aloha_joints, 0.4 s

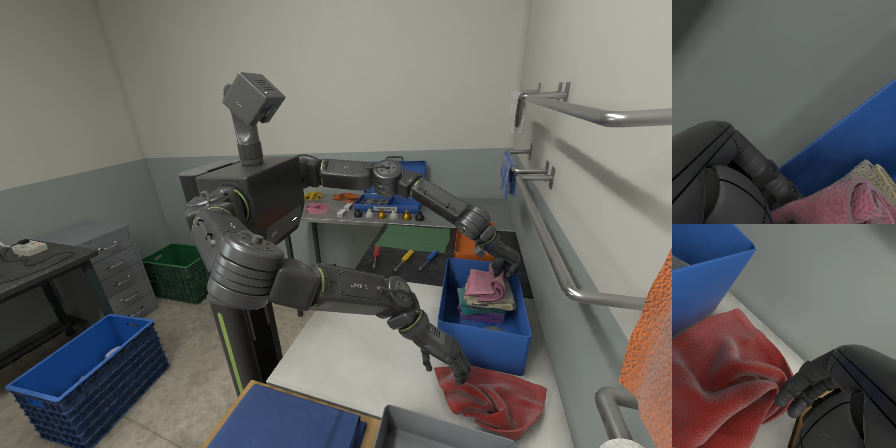R joints 94 42 -123 97 41 -44 85, 595 -200 902, 5 0 -100, 100 0 5, 45, tips 12 11 105, 18 68 105, 3 68 106, -10 68 102, -23 70 91. L joints 88 11 -119 42 75 -47 56, 732 157 926, -2 10 -99, -98 -18 0, 5, tips 7 -24 105, 18 -40 105, 4 -43 107, -11 -41 104, -23 -40 91. Torso joints 760. Base. Camera 618 -715 1447, -38 84 -38, 92 38 -9
[1.539, 0.185, -2.072, 0.733, 1.305, -0.828, 0.979, 0.06, 0.007, -0.024, 0.105, 0.018, -0.040, 0.105, 0.004, -0.043, 0.107, -0.011, -0.041, 0.104, -0.023, -0.040, 0.091, 1.648, 0.735, -2.152, 1.693, 0.723, -0.772, 1.487, 0.55, 0.012, 0.011, 0.105, 0.018, 0.068, 0.105, 0.003, 0.068, 0.106, -0.010, 0.068, 0.102, -0.023, 0.070, 0.091, 0.760, 0.000, 0.000, 0.000]

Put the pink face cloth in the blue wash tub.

[1.563, 0.224, -2.105, 0.838, 1.222, -0.791, 1.083, 0.24, 0.013, -0.019, 0.104, 0.018, -0.058, 0.106, 0.003, -0.060, 0.107, -0.012, -0.058, 0.103, -0.025, -0.061, 0.092, 1.648, 0.735, -2.152, 1.693, 0.723, -0.772, 1.487, 0.56, 0.012, 0.010, 0.104, 0.018, 0.068, 0.105, 0.004, 0.068, 0.106, -0.010, 0.067, 0.102, -0.023, 0.069, 0.092, 0.761, 0.000, 0.000, 0.000]
